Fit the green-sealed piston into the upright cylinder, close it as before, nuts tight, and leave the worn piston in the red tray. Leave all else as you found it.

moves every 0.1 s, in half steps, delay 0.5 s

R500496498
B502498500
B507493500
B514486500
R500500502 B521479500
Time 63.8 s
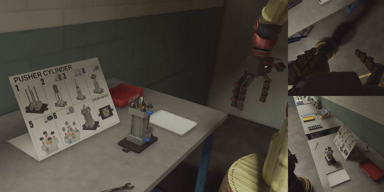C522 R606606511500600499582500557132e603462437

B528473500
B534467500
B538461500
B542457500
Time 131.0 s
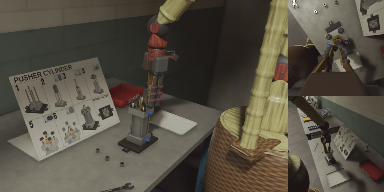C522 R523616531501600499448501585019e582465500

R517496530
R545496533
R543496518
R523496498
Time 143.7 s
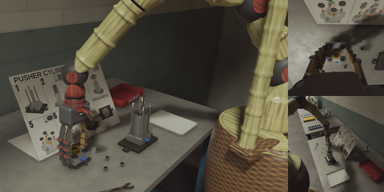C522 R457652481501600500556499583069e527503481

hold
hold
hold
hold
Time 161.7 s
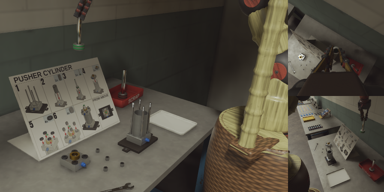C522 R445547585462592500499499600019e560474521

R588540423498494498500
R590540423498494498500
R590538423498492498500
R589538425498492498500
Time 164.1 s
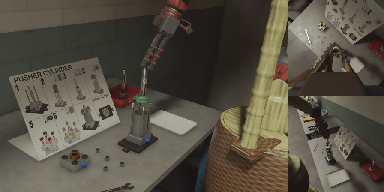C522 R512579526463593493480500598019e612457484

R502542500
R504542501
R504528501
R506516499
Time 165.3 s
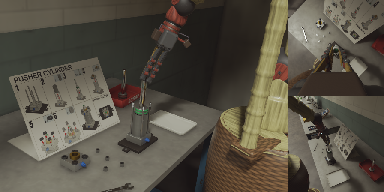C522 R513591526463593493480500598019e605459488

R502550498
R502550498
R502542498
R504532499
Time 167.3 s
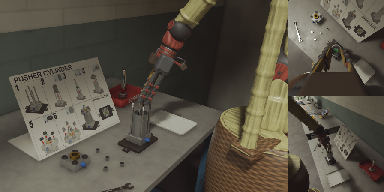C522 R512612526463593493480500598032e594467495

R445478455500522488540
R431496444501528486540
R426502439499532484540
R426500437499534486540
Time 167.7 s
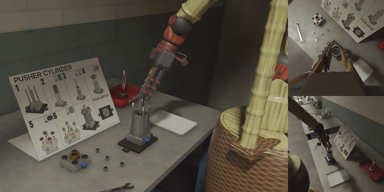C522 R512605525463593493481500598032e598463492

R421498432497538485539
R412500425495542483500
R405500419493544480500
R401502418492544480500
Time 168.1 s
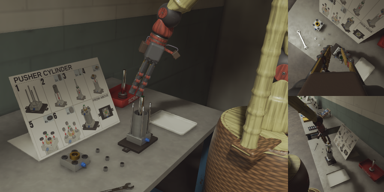C522 R500601516471596500496499600047e587460491

R403510419491544482500
R409524422489542484500
R427548435490532488500
R446576453493518495500
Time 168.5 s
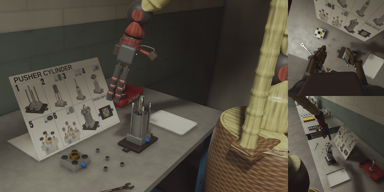C522 R483602502484599505523499597082e569465487

R470602474
R490618490497502504500
R500616498
R506602501
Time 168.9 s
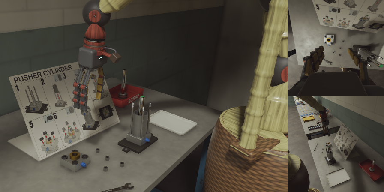C522 R463606486499600502551499586090e548477483

R504572501
R504546501
R504520501
hold
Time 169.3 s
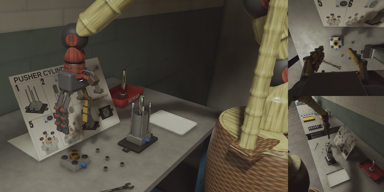C522 R457627481501600500556499583090e535490481

R504498501
hold
hold
hold
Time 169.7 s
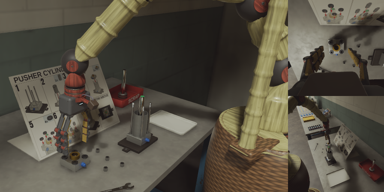C522 R457641481500600500556500583090e530496481

hold
R504498501500500500496
R504512501
R504530501
R504544501
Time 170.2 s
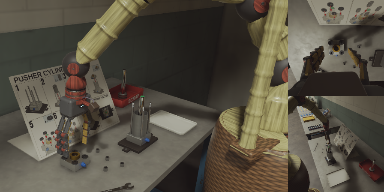C522 R457642481500600500555500583090e530496481

R502548500
R504540501
R504528499
R502510498
hold
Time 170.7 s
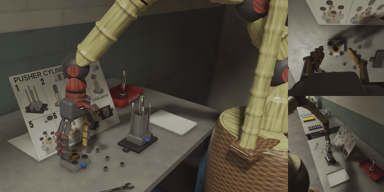C522 R457646481500600500556500583087e528500482

hold
R502496500500500500475
hold
hold
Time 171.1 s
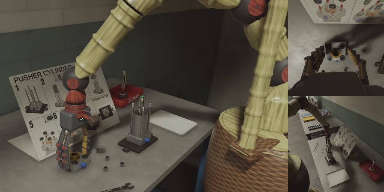C522 R457655481500600500556500583086e525504482

hold
hold
hold
hold
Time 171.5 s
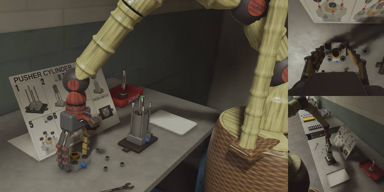C522 R457655481500600500555500583086e525504482

hold
hold
hold
hold
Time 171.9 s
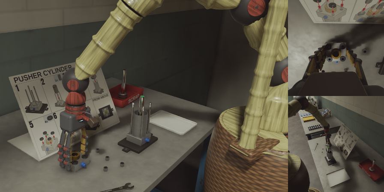C522 R457655481500600500556500583070e525504482

hold
R504486501
R504474501
R502450500
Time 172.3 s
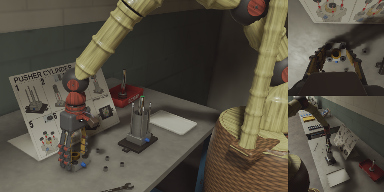C522 R457655481500600500556500583069e525504482

R502432498
R500408498
R502396498
R502388500
R502390500
R502388500
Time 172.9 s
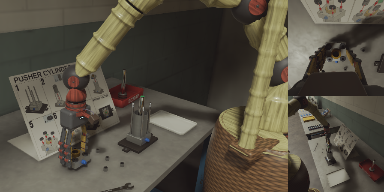C522 R457649481500600500555500583069e529499482

R504390501
R513392508
R523400517
R543418532
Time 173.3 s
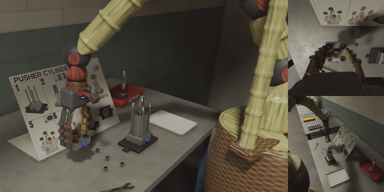C522 R457629481500600500555500583069e537487482

R558438548
R574464559
R580480564
R584492565
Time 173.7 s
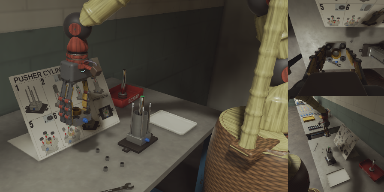C522 R459609482500600500555500583069e547477482

R583494567
R585496567
R585494567
R585496567
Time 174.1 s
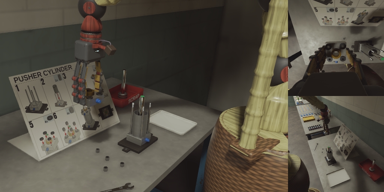C522 R470598492500600499556501583069e560469487

R583496567
R581494566
R578496563
R566504551
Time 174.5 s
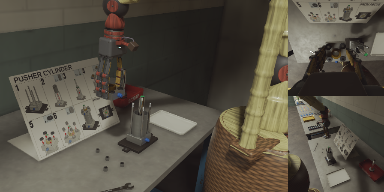C522 R487598506500600499556501583069e571464491

R548512537
R527520521
R512524510
R506516501502500500500
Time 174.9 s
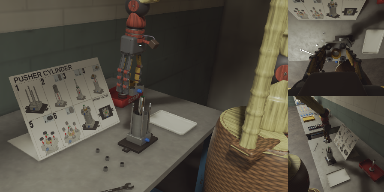C522 R503598519500600499556501583069e581461494

hold
R504494499
hold
hold
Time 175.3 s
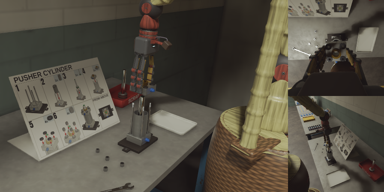C522 R511602526500600499556501583069e582462496

hold
hold
hold
hold
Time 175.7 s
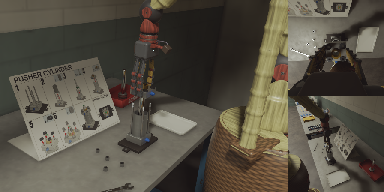C522 R511603526500600500556500583069e582462496

R502496500
hold
hold
R502494498
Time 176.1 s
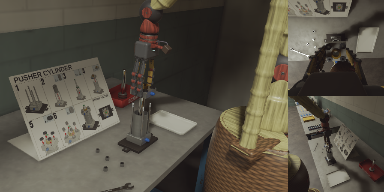C522 R511604526500600500556500583069e582462496

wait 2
R502496498
R502500498
R502504498
R502506498
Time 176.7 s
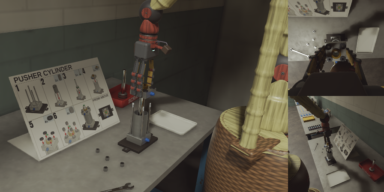C522 R511604526500600500556500583069e581462496

R504508499
R504508499
R504506501
R502506500
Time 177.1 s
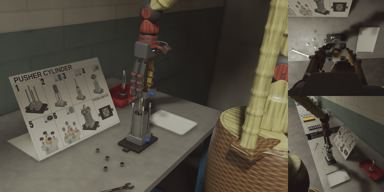C522 R511604526500600500556500583069e581462496

R502506500
R504508499
R504506499
R504508499
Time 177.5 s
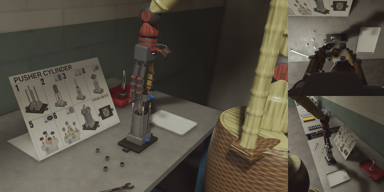C522 R511607526500600500556500583069e579463497

R502508500
R502508500
R502506500
R504506499
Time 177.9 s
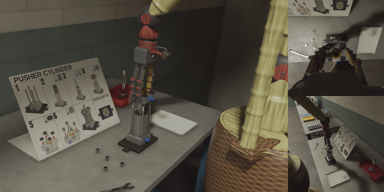C522 R511609526500600500556500583069e578464498

R504506499
R504506501
R502506500
R502506500
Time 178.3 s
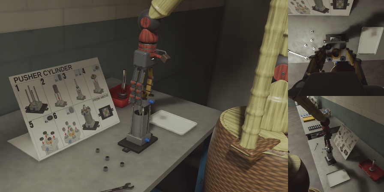C522 R511612526500600500556500583069e576465498

R502508498
R502508498
R504506499
R504506501
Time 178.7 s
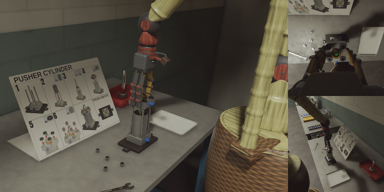C522 R511614526500600500556500583069e575466499

R504506501
R502508500
R502506500
R502508498
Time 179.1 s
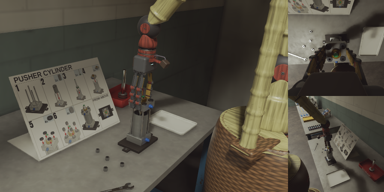C522 R511617526500600500556500583069e573467500

R502506498
R504506501
R502506500
R502506500
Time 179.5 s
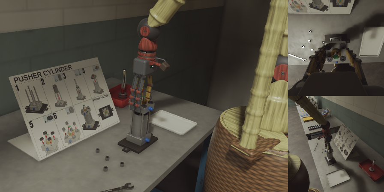C522 R511619526500600500556500583069e572468500

R502504498
hold
hold
hold
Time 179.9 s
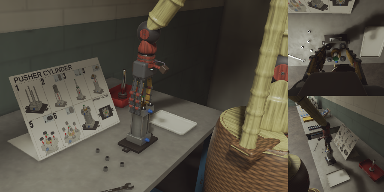C522 R511622526500600500556500583069e570469501

R504498501500500500515
hold
hold
hold
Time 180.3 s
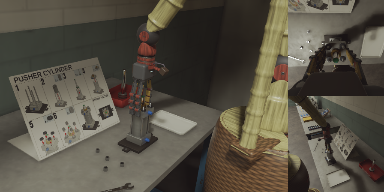C522 R511623526500600500556500583069e569470501

hold
hold
hold
hold
hold
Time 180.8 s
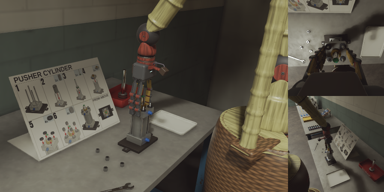C522 R511623526500600500556500583071e569470501

hold
R502474498
R502450498
R500420498
R501408496500500500460
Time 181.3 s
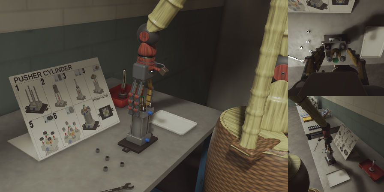C522 R511623526500600500556500583084e569470501

R489418484500502500460
R474444467500506500460
R450474440500512498500
R428490417498518500460
R418500403498520500460
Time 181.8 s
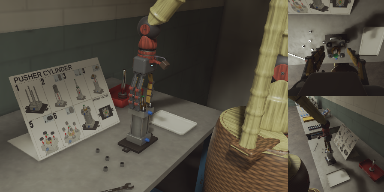C522 R511613526500600500556500583084e578464498

R417506401498522502464
R426526409498520502500
R439552421498516502500
R459586448
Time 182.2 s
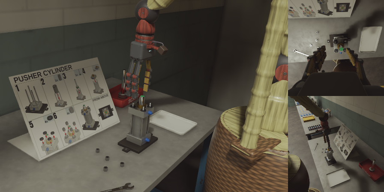C522 R504603517500600501560499580068e576463493

R477610471
R494628491
R500628498
R504616501
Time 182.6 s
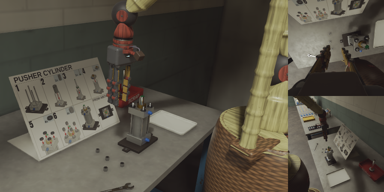C522 R487607498501600501571499570033e563469488

R506592501
R506562501
R504534501
R504514501
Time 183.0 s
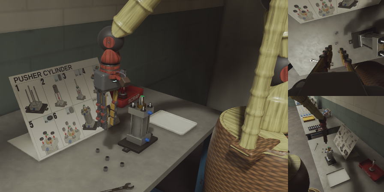C522 R482630493501600500573499569028e547481487

hold
hold
R502496498
hold
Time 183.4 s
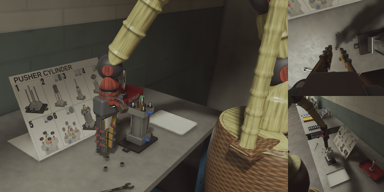C522 R482647493501600500573499569028e540490488

hold
hold
R504510499500496500494
R507524497500492500500
R507532497
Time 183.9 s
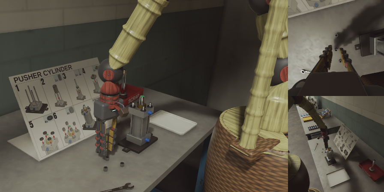C522 R483648492500600500572500569028e540490488

R502526498
R502514500
hold
hold
R504496499500500500485
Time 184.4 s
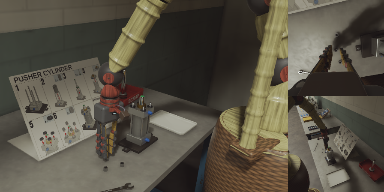C522 R483653492500600500570500571025e537493488

hold
hold
hold
hold
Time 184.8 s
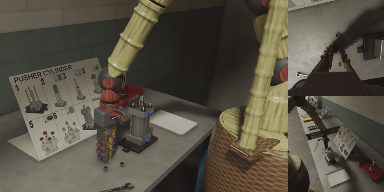C522 R483655492500600500570500571022e536495488

hold
hold
hold
R502480500
